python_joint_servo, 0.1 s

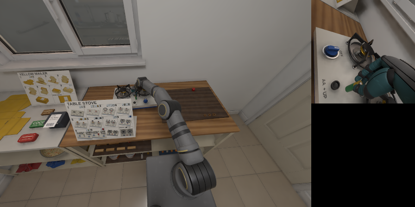R joints -9 69 27 39 -14 40 -19, 665 260 139, 0 0 -100, 77 63 0, 6, tips 13 29 104, 20 46 106, 5 49 105. Torso joints 584. Base. Head -6 49. Camera 18 152 754, 66 -7 -75, -10 -100 0
arm.servo_j([-0.165, 1.202, 0.474, 0.678, -0.244, 0.706, -0.339])
arm.gripper.move(0.006)
arm.move_thumb(0.013, 0.029, 0.104)
arm.move_index(0.020, 0.046, 0.106)
arm.move_middle(0.005, 0.049, 0.105)
torso.move(0.584)
base.move(0.000, 0.000, 0.000)
head.move(-0.099, 0.851)

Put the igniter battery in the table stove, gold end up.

arm.servo_j([-0.187, 1.190, 0.461, 0.721, -0.247, 0.682, -0.299])
arm.gripper.move(0.000)
arm.move_thumb(0.012, 0.039, 0.101)
arm.move_index(0.019, 0.041, 0.104)
arm.move_middle(0.005, 0.042, 0.102)
